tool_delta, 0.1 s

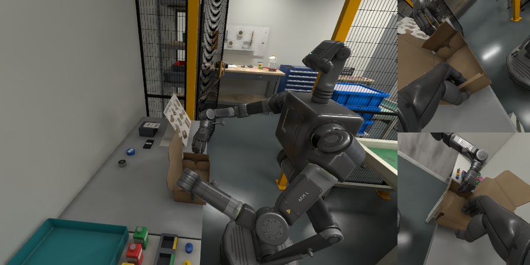R 51 602 834, -6 97 -23, -26 -23 -94, 48, tips 15 15 124, 21 78 125, 4 78 125, -12 79 122, -28 81 109. L 9 675 584, 0 100 0, -7 0 -100, 7, tips 15 -30 124, 21 -52 125, 4 -53 125, -12 -53 122, -28 -52 110. Base. Camera 1523, 3 49 87, 100 -5 0

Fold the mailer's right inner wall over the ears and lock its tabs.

R505530517519499500501t500500500i500500500m500500500r500500500l500500500 L500500501500500500493t504466485i499514492m501509495r500505498l500502500 B500500500
